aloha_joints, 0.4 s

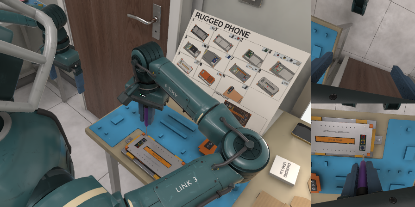R joints 95 22 -79 105 -82 101 -113, 392 -36 950, 0 0 -100, -30 95 0, 14. L joints 132 63 -108 132 117 -93 77, 305 231 982, 0 1 -100, -18 98 1, 110. Torso joints 291. Base. Camera 15 -400 1495, 55 49 -68, 68 -73 3
[2.308, 1.103, -1.888, 2.308, 2.035, -1.626, 1.346, 1.00, 1.665, 0.381, -1.380, 1.831, -1.428, 1.764, -1.974, 0.12, 0.291, 0.000, 0.000, 0.000]

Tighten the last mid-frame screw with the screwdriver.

[2.308, 1.103, -1.888, 2.308, 2.035, -1.626, 1.346, 1.00, 1.655, 0.383, -1.383, 1.837, -1.438, 1.760, -2.038, 0.00, 0.291, 0.000, 0.000, 0.000]
